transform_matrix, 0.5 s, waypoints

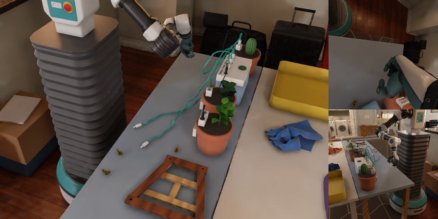R 295 -443 897, -9 -58 -81, 66 58 -48, 15, tips 17 26 106, 17 68 108, 6 44 74, -10 40 66, -22 40 59. Base. Camera -1244 -880 1844, 72 27 -63, 37 -93 2
matrix: -0.748 0.657 -0.087 0.295 0.576 0.579 -0.578 -0.443 -0.329 -0.483 -0.812 0.897; gripper: 0.015; thumb: 0.017 0.026 0.106; index: 0.017 0.068 0.108; middle: 0.006 0.044 0.074; ring: -0.010 0.040 0.066; little: -0.022 0.040 0.059
base: 0.000 0.000 0.000

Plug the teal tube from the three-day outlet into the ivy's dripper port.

matrix: -0.747 0.660 -0.085 0.292 0.576 0.578 -0.578 -0.443 -0.332 -0.480 -0.812 0.898; little: -0.022 0.039 0.059
base: -0.089 -0.010 -0.091
